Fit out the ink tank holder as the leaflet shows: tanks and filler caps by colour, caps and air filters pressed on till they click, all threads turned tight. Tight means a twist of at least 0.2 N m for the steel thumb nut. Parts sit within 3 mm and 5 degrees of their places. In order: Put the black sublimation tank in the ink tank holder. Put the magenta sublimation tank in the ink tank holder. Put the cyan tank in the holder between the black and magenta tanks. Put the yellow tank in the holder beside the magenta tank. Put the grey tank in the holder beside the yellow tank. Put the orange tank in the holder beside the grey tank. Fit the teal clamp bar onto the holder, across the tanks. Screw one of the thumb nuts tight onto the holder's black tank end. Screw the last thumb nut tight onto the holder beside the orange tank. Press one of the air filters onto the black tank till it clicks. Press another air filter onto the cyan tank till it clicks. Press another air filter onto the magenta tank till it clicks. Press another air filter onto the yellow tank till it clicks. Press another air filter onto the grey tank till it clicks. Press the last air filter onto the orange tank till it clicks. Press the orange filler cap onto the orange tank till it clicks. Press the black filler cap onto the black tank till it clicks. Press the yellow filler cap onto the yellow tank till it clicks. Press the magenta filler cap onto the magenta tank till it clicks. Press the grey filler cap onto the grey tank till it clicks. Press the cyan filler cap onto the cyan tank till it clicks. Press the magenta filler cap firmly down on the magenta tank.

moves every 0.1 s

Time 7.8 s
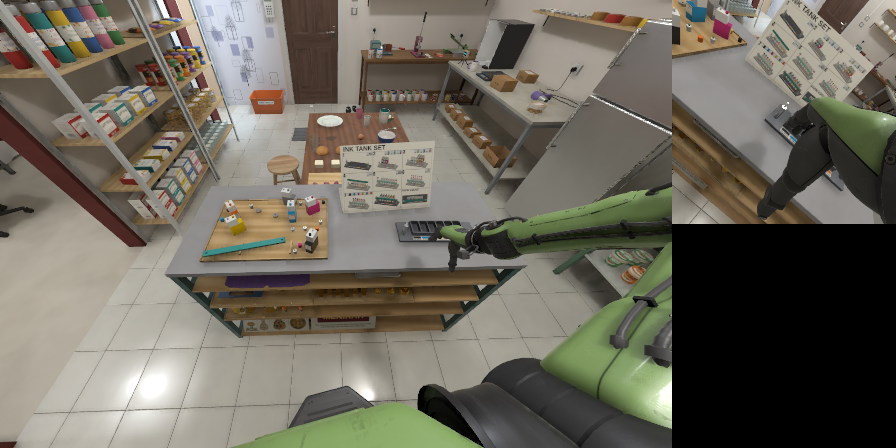C549 R584648348500600500479500598096t515488623i521606624m504606625r487607622e612540288

hold
R510496504506502498500
R525489510514506495500
R536486511519511492500
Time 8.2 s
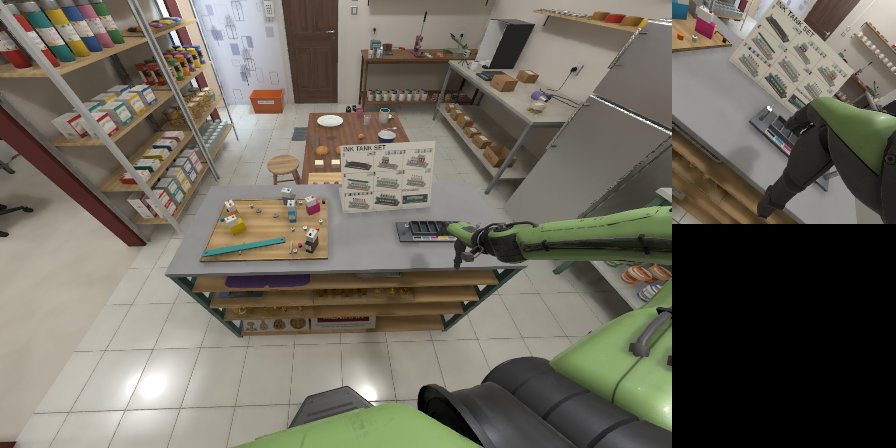C549 R592645351505599512485488598096t515488623i521606624m504606625r487607622e617544281

R538488507519514490500
R532495502517515490500
R521503499513516491500
R507511497508516493500
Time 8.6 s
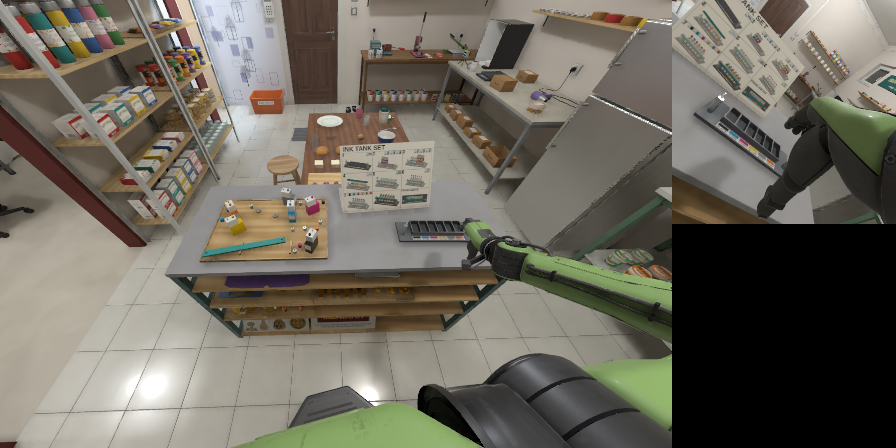C549 R604643353523593530504468595096t515488623i521606624m504606625r487607622e623568259

R492517497502515495500
R474520499498512498500
R458520503494509501500
R447516505492504503500
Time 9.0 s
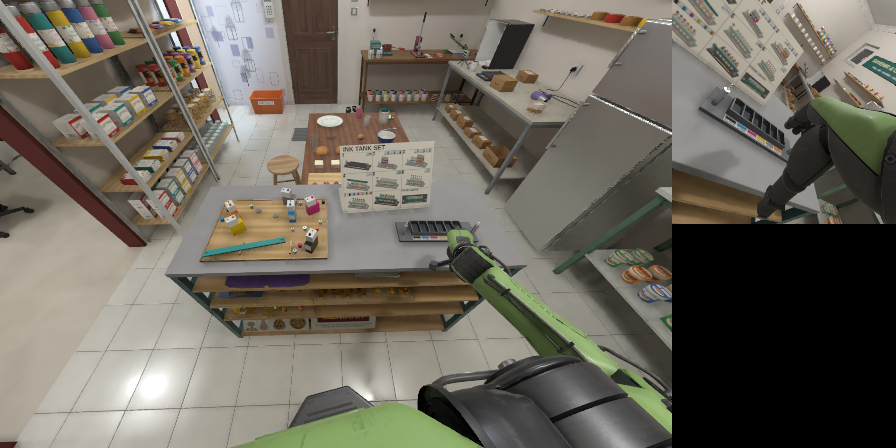C549 R592652352529593521519473594096t515488623i521606624m504606625r487607622e607606251

R441511506490500504500
R439506506491497505500
R438501506491495506500
R439496505492493506500
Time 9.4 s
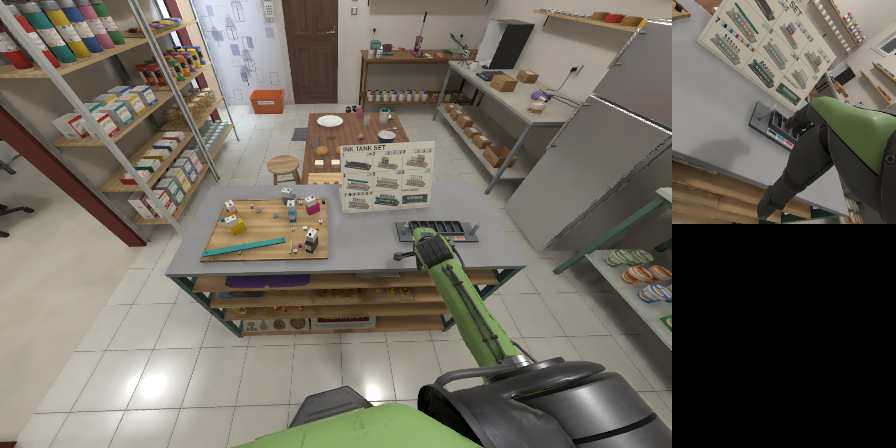C549 R566654354520597509516487598096t515488623i521606624m504606625r487607622e582626258

R438492505493491506500
R439489505494490506500
R439485504495489506500
R441481503495488506500
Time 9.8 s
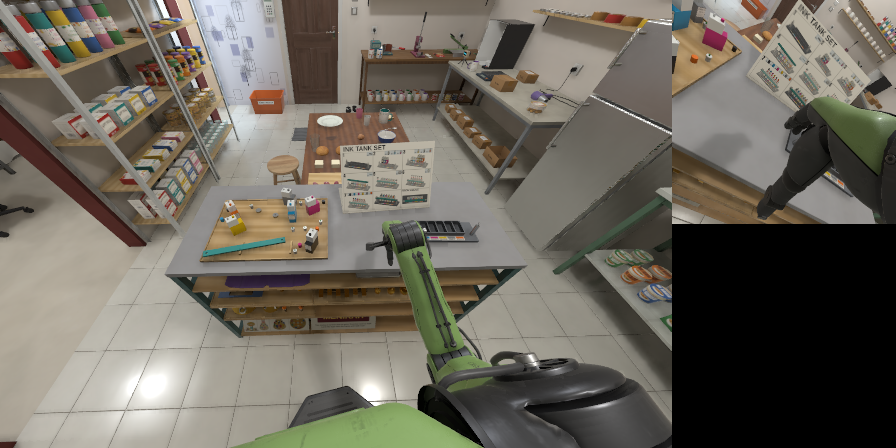C549 R544649356512599504503496600096t515488623i521606624m504606625r487607622e560633267

R442478502496487506500
R443476500497486505500
R444473498497485505500
R449473498498486505500
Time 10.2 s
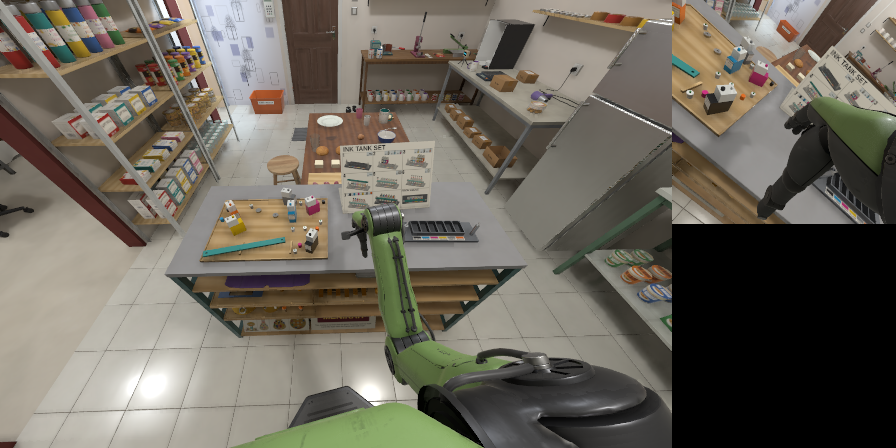C549 R520639356504600500483500599096t515488623i521606624m504606625r487607622e540632275

R457476497499488504500
R471483497500491503500
R486492498
hold
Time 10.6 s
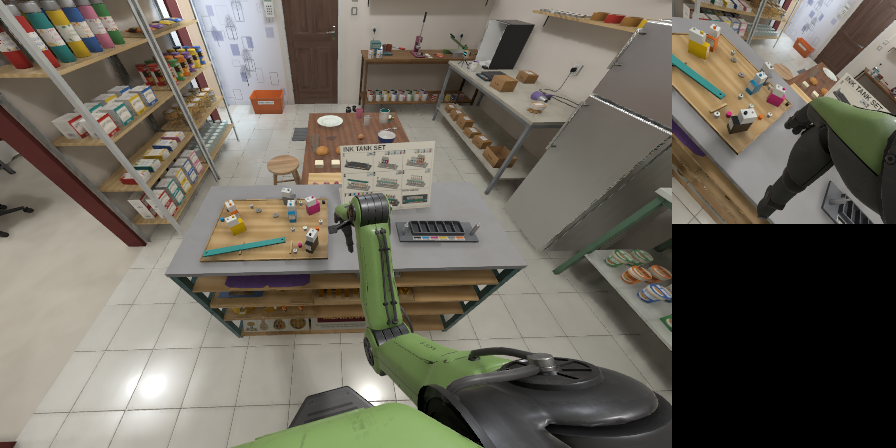C549 R507632355500600500470500595096t515488623i521606624m504606625r487607622e529629278

R500500500
hold
hold
Ri501500500r500492501
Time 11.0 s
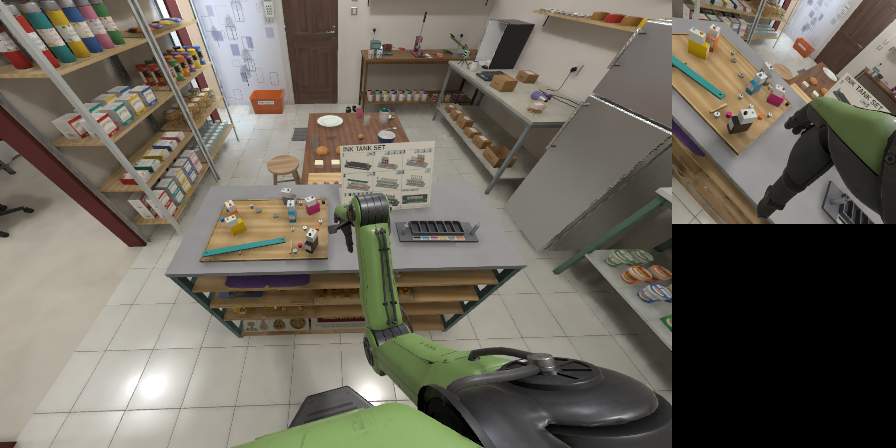C549 R507632355500600500470500595096t515488623i521606624m504606625r487607622e528629278

Ri502500500m501500500r500462496
Ri502500500m502500500r502437471
Rm502500500r502447450
Rr503474454
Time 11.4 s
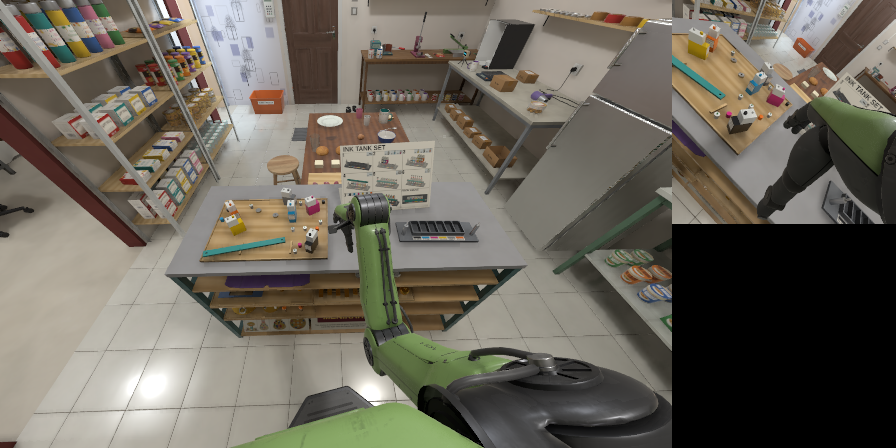C549 R507632355500600500470500595096t515488623i523606624m506606625r489541583e528629278

Rr501496473
Rr500500491
Rr500500496
B500500502
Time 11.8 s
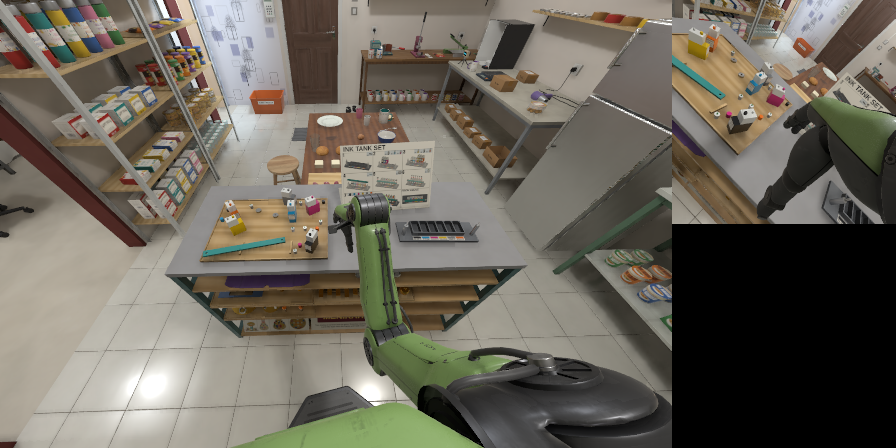C549 R507632355500600500470500595096t515488623i523606624m506606625r490540567e528629278

B500500510
B500500521
R499500500 B500500533
R498500500 B500500544
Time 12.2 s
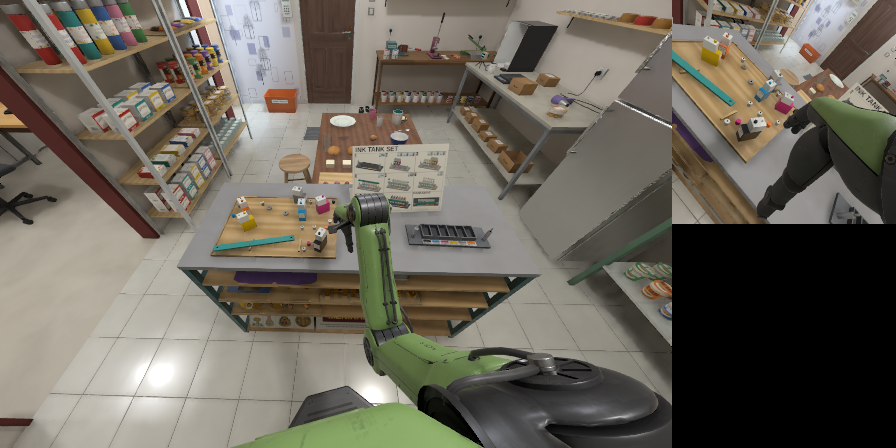C549 R507632355500600500470500595096t515488623i523606624m506606625r490540566e529629278

B500500553
B500500561
R499500500 B500500568
B500500574
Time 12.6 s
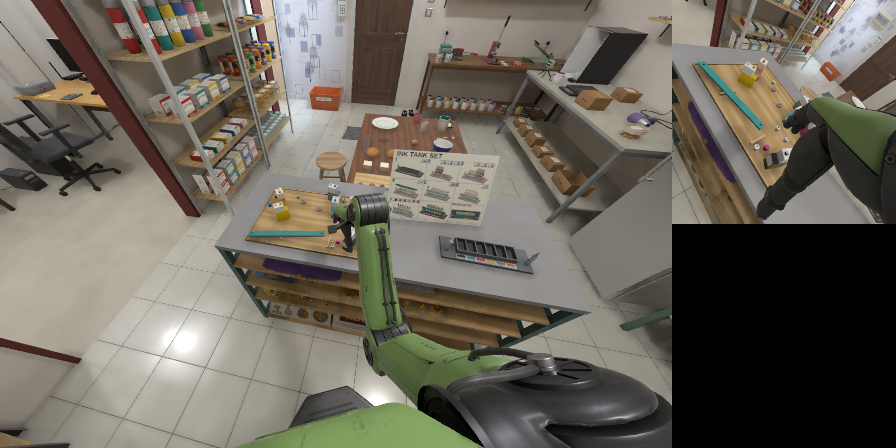C549 R507632355500600500470500595096t515488623i523606624m506606625r490540566e530629277

B500500578
B500500580
R499500500500499500500 B500500582
B500500581
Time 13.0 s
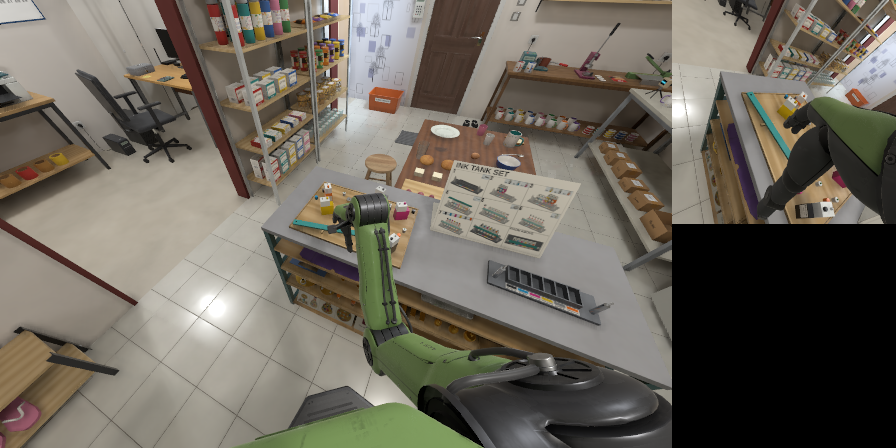C549 R507632355500600500469500595096t515488623i523606624m506606625r490540566e530629277

R499499499500500500500 B500500578
R500499499 B500500574
B500500569
B500500562
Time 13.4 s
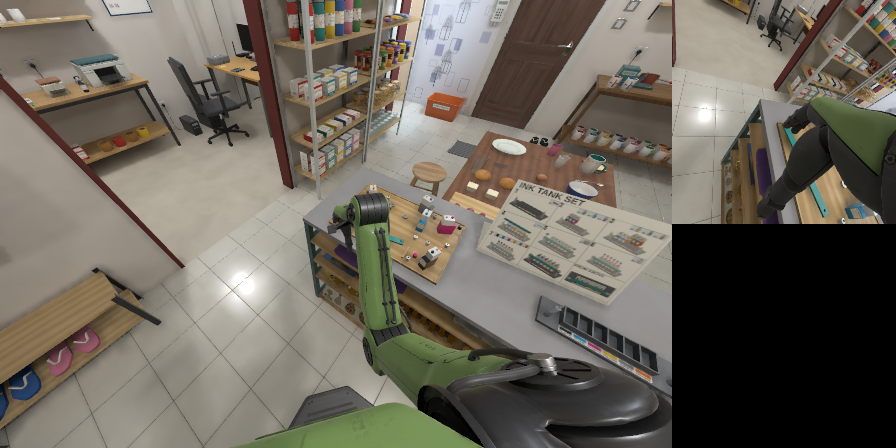C549 R507632355500600500470500595096t515488623i523606624m506606625r490540566e530629278

R500500500 B500500554
B500500545
R501500500 B500500534
B500500523
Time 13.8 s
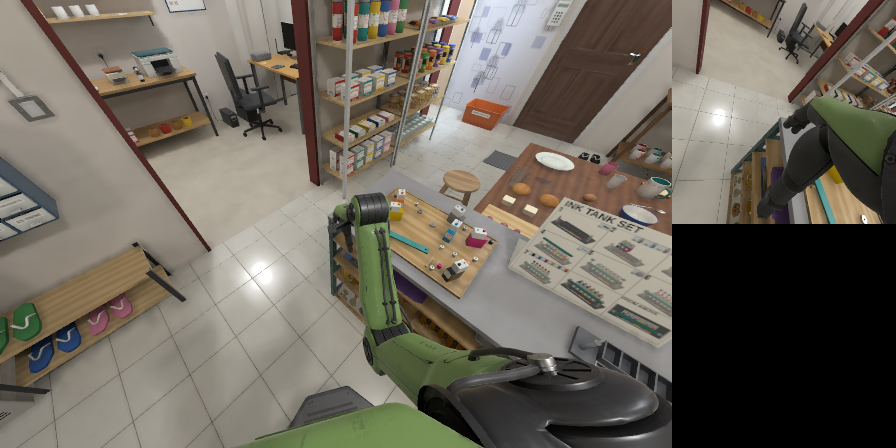C549 R507632355500600500470500595096t515488623i523606624m506606625r490540566e528629278

B500500512
R501500499
hold
hold
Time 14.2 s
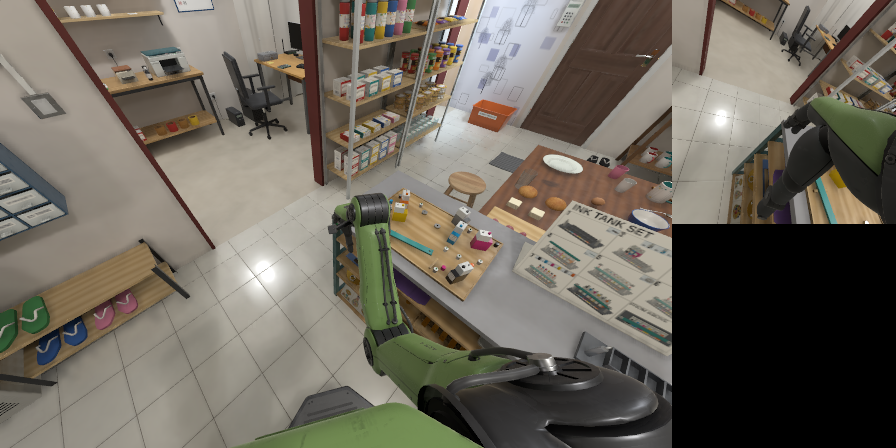C549 R507632355500600500470500595096t515488623i523606624m506606625r490540566e528629278

hold
R503501500500501500500t500501500i501498501m500499500
R517505501497506498500t500509501i500488501m500491500
R534510502495512497500t500512501i500486501m500488500
R549514502493518496500t500514501i500489500m500488500
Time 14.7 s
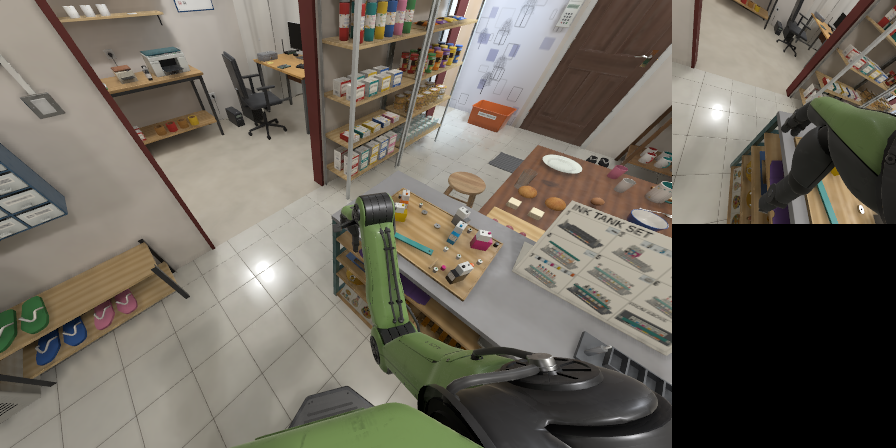C549 R514634355502600497478504598086t515495624i523594626m506598625r490540566e534630279

R558516502493522495500t500510500i500490499m500488500
R561516501493523494500t500508500i500496500m500489500
R561515500494523494500t500507500i500495500m500495500
R560514499495524494500t500504500i500497500m500496500
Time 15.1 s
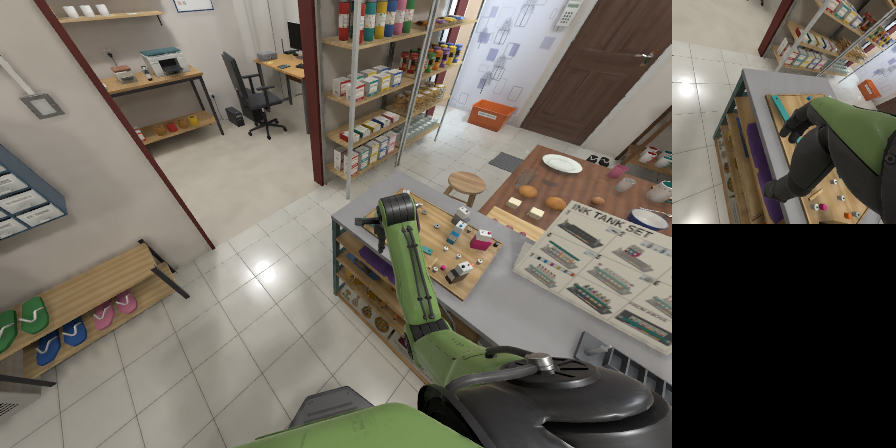C549 R539641355507599485512514598063t515508624i523586625m506586625r490540566e552629280

R561513499496524494500t500503500
R562513498497524494500t501511499i500493500m500493499r500501498
R563513497498525493500t500503500i500498500m500498500r500501500
R562512495500525493500t500498500i500501500m500501500
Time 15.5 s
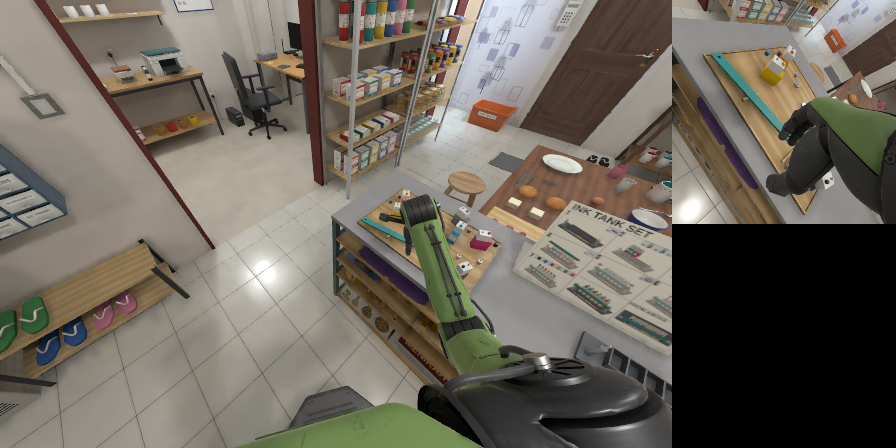C549 R564646354508597477547516587050t516516624i523580625m506581625r490541565e569625279

R563511495501526493500r500500501
R563512494502526493500
R562512493504525493500
R560513492506525494500
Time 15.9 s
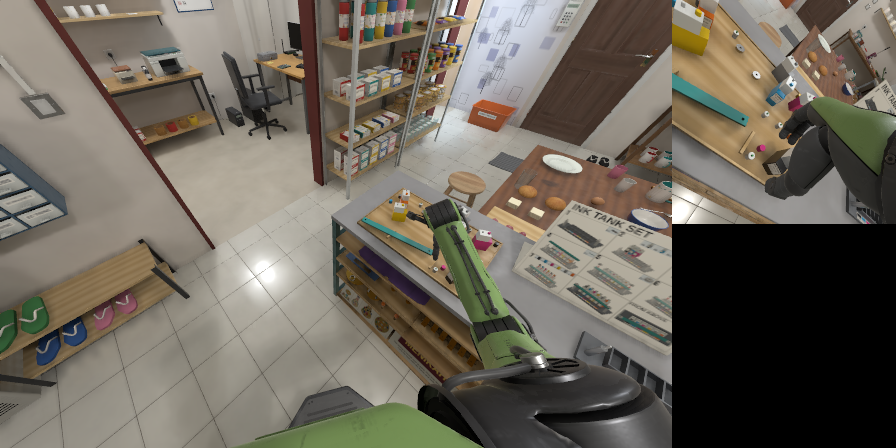C549 R587651352508597477574510567058t515510624i523583625m506583625r490541566e583619276

R557514491507525494500
R547515491508523496500
R535515493508519497500
R519509496505511498500
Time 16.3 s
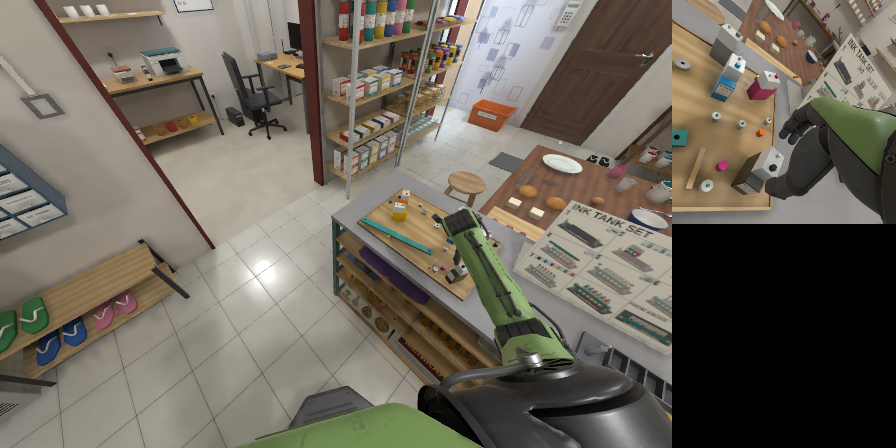C549 R610658349508599485594498535058t515510624i523583625m506583625r490541566e590615274

hold
hold
R500499499
R500500499500500500500
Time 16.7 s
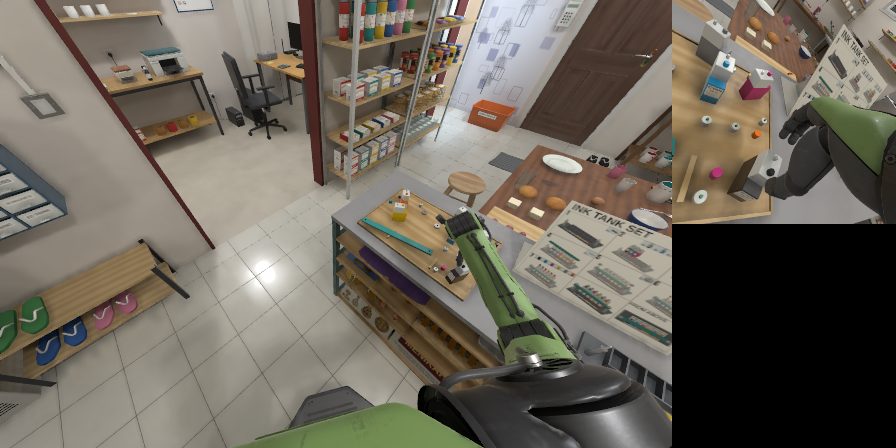C549 R612659349508599486595497532058t515510624i523583625m506583625r490541566e591615273

hold
R500505498499500501500
R501515496496500501500
R501522495496499502500
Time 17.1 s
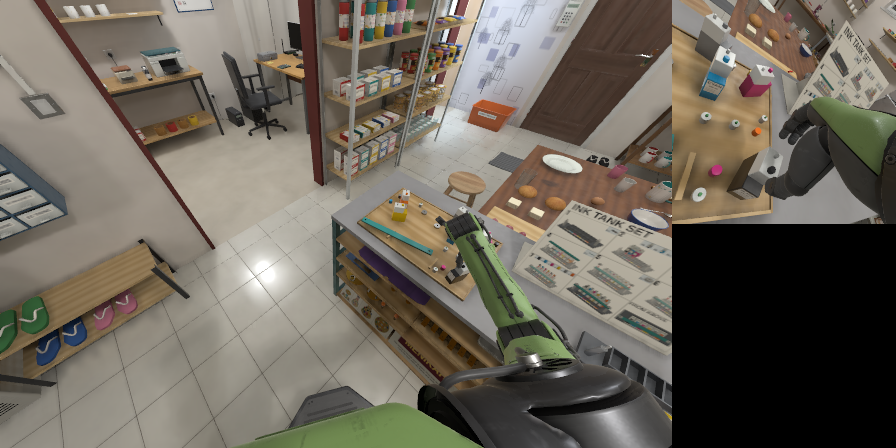C549 R612661348507599485595498532058t515510624i523583625m506583625r490541566e590616273

R501523497500499502500
R500517499503500501500
R499508500
hold
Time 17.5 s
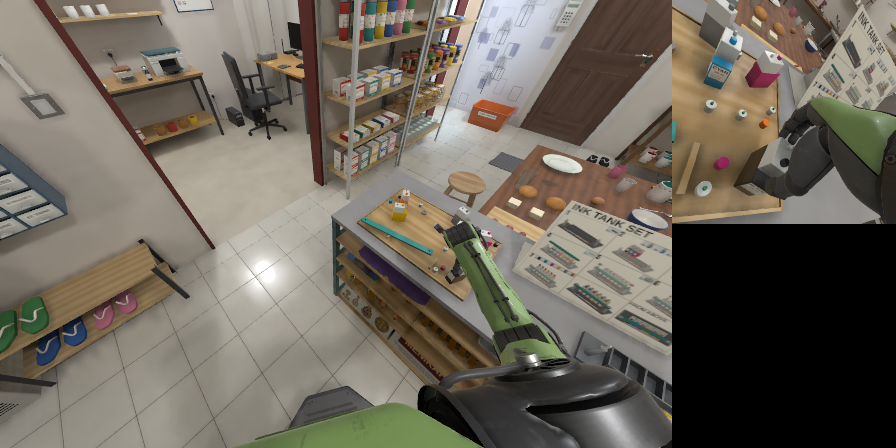C549 R612669347505599485595500532058t515510624i523583625m506583625r490541566e589617272

R500500500500500500500
Rt500509500i500492500m500492500
Rt500513500i500488500m500488500
Rt500512500i500488500m500488500
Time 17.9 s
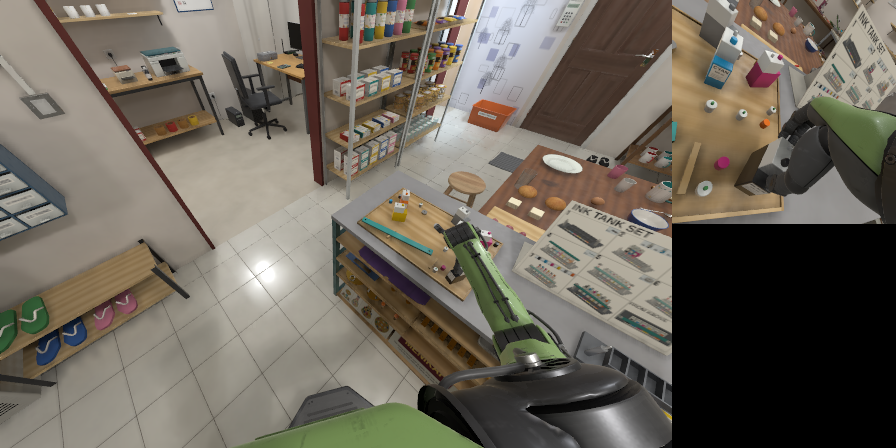C549 R612669347505599485595500532050t515514624i523579625m506579625r490541566e589617271

Rt500505500i500498500m500498500
Rt501517496i499495499m500495498r500500498
Rt503533489i499487496m500488495r500500497
Rt504538485i498481495m499482493r500500497
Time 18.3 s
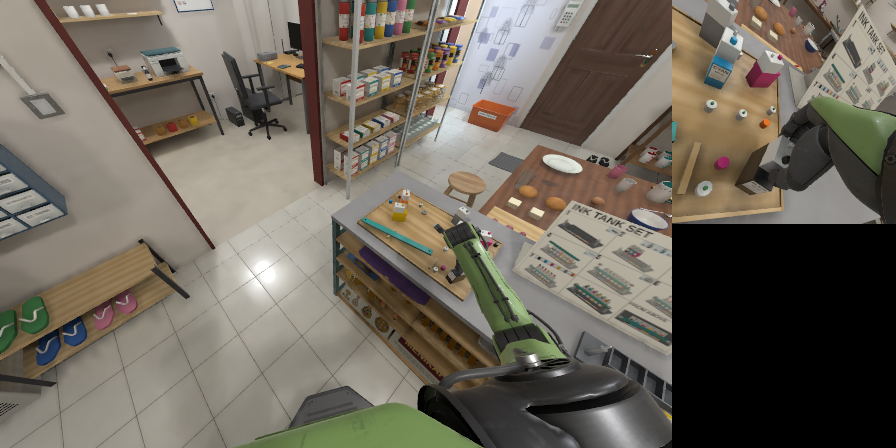C549 R612669347505599485595500532036t515523624i523574625m506574625r490541564e589617272

Rt503534487m499483493r500500497
R500491500500500499500t503535486i498478494m499480492r500500497
R499477500499501498500t503533488i499479495m500481494r500500497
R499475500499501497500t503530490i499482496m500483495r500500497
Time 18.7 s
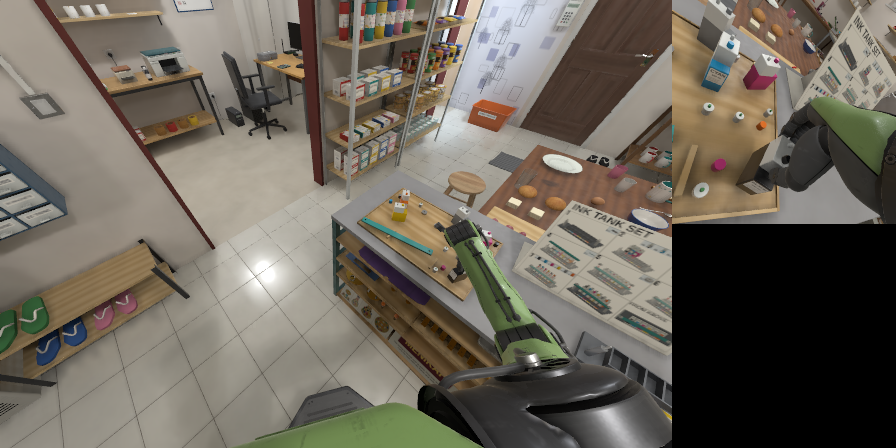C549 R612665347507599484595499532035t515523624i524573625m506573625r490541561e590616272

R499485500t502528491i499485496m500485495r500501497
Rt502524493i498487497m500488496
Rt501520495i499489498m500490497r500501498
R499500501500499500500t501517496i499491498m499491498r500501498
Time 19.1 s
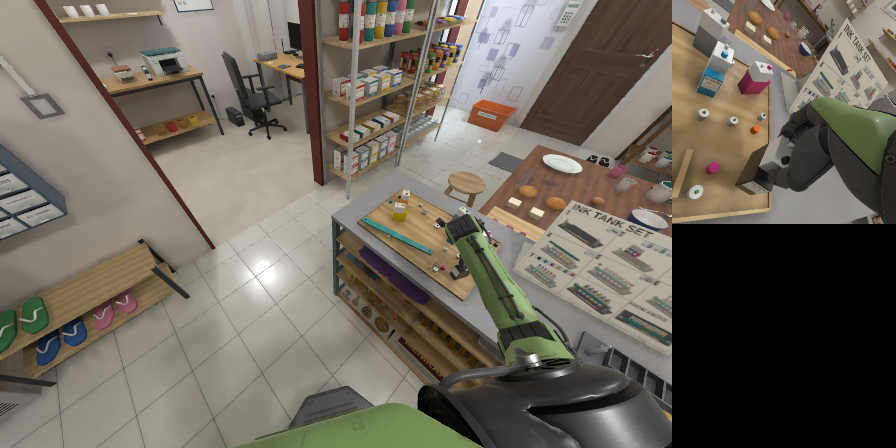C549 R612661347508598484595498531035t515522624i524573625m507573625r490542558e591615272

Rt501516496
R499500500500500500500r500501499
Rt501519495i499490498m500491497
R497498501500499500500t502523494i499488498m500489497
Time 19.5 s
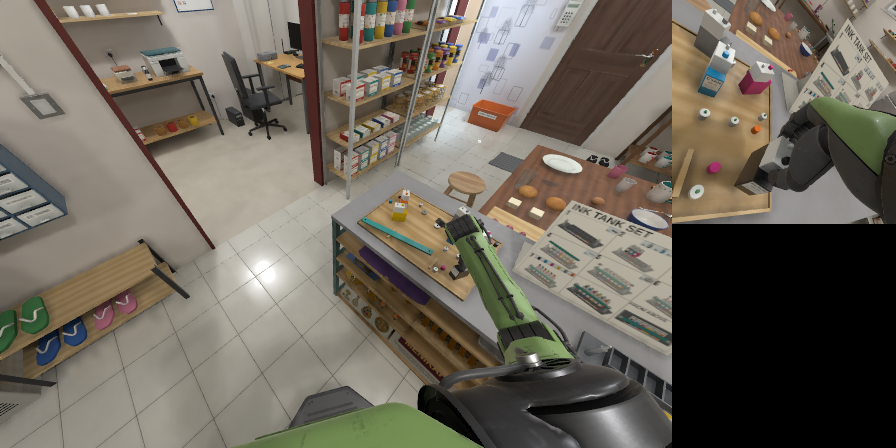C549 R612661347508598484595498532036t515522624i524572625m506572625r490543556e591616272

R486490504497491501500t502525493i499488497m500488496
R474482508494483501500
R464479511493479502500
R460481511494478503500
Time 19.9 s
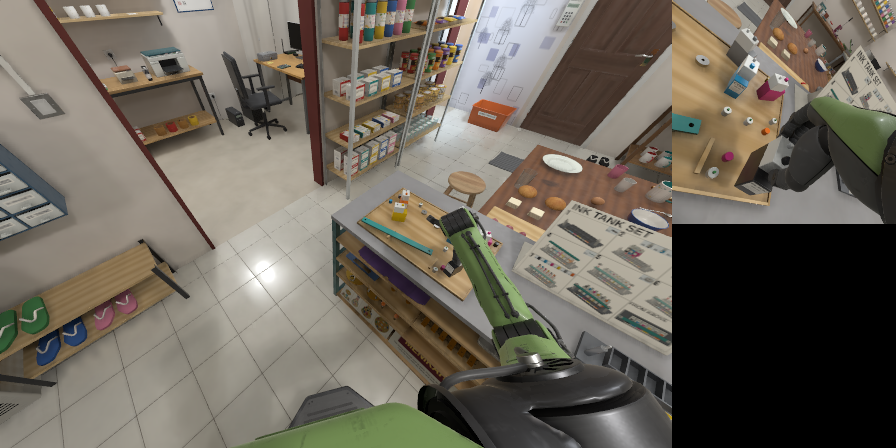C549 R603656350510597479586502550035t515522624i524572625m507572625r490543556e588617274

R464484509496481502500
R471488506498485502500
R483493504499492501500
R493497502
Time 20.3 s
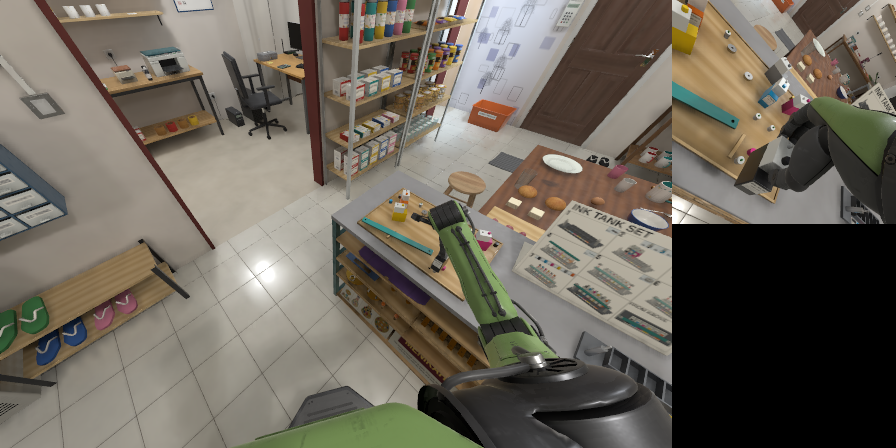C549 R592650352512597478574506567035t515522624i524572625m507572625r490543556e584619276

hold
R499500501500500500500t502524494
hold
B500500497
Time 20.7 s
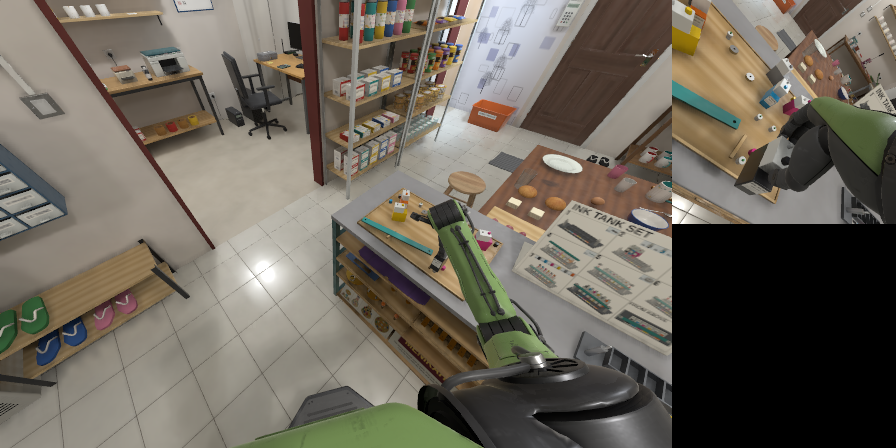C549 R591650353512597478573507568035t515522624i524572625m507572625r490543556e584619276

B500500490
Rt503523494i498489498m499490497 B500500481
B500500472
R501499499 B500500465
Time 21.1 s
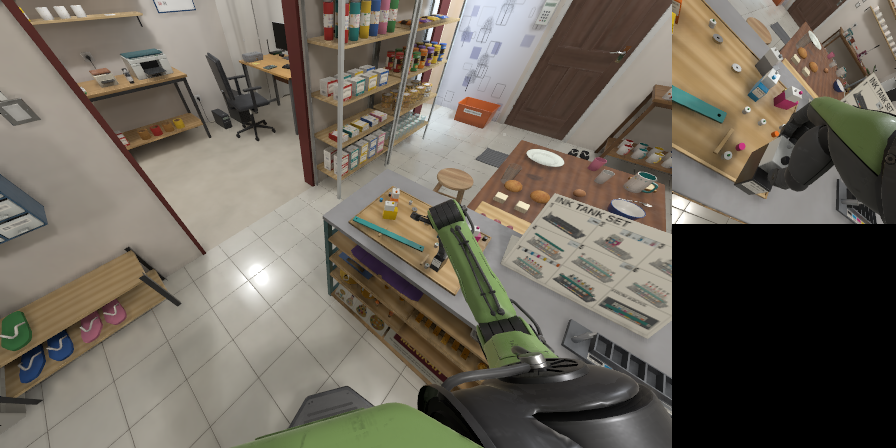C549 R591650353512597478573507568036t516522624i523573625m506572625r490543556e583619277

Rt501522495 B500500458
B500500451
R500500499 B500500445
B500500439
